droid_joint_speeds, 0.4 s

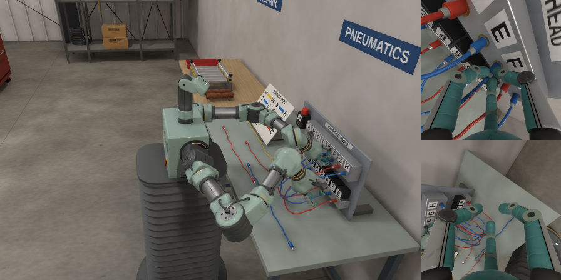R joints 144 85 -117 123 -124 96 10, 451 -432 327, 61 0 -79, -79 0 -61, 32, tips 0 -24 146, 21 12 147, -20 12 147. L joints 94 -7 -91 70 70 -95 -69, 687 -120 255, 80 1 -60, 60 0 80, 8, tips 0 12 146, 11 -5 145, -11 -5 145. Torso joints 398. Base. Camera -137 -1227 1112, 19 83 -52, 98 -20 4

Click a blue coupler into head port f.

[0.00, 0.00, 0.00, 0.00, 0.00, 0.00, 0.00, 0.78, 0.000, 0.000, 0.000, 0.000, 0.000, 0.000, 0.000, 0.000, 0.000, 0.00, 0.01, 0.01, 0.03, 0.02, -0.02, 0.03, 0.77, 0.000, 0.035, 0.005, 0.037, -0.020, 0.008, -0.035, -0.020, 0.009, 0.000, 0.000, 0.000, 0.000]
